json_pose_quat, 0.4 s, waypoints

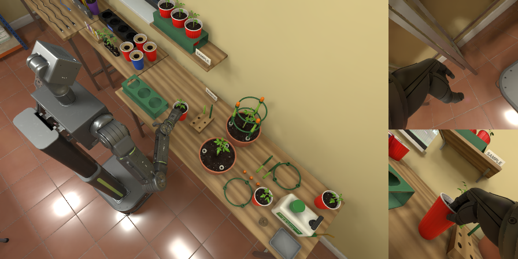R 463 -181 869, 54 14 -83, 80 20 56, 0, tips 13 33 104, 20 45 105, 5 44 106, -8 34 54, -18 33 49. L 188 288 555, -14 0 -99, -99 1 14, 25, tips 12 -13 105, 12 -66 105, 5 -37 63, -8 -34 56, -18 -33 50. Base. Camera -28 -692 2091, 35 27 -90, 64 -76 3
{"right": {"position": [0.463, -0.181, 0.869], "rotation": [0.180, 0.588, 0.755, 0.229], "gripper": 0.000, "thumb": [0.013, 0.033, 0.104], "index": [0.020, 0.045, 0.105], "middle": [0.005, 0.044, 0.106], "ring": [-0.008, 0.034, 0.054], "little": [-0.018, 0.033, 0.049]}, "left": {"position": [0.188, 0.288, 0.555], "rotation": [0.050, 0.703, -0.708, -0.049], "gripper": 0.025, "thumb": [0.012, -0.013, 0.105], "index": [0.012, -0.066, 0.105], "middle": [0.005, -0.037, 0.063], "ring": [-0.008, -0.034, 0.056], "little": [-0.018, -0.033, 0.050]}, "base": [0.000, 0.000, 0.000]}

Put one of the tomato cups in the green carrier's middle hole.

{"right": {"position": [0.464, -0.179, 0.890], "rotation": [0.172, 0.579, 0.764, 0.226], "thumb": [0.015, 0.049, 0.099], "index": [0.019, 0.039, 0.102], "middle": [0.004, 0.036, 0.102], "ring": [-0.008, 0.034, 0.051], "little": [-0.017, 0.033, 0.047]}, "left": {"position": [0.187, 0.288, 0.555], "index": [0.012, -0.066, 0.106], "little": [-0.017, -0.033, 0.049]}}
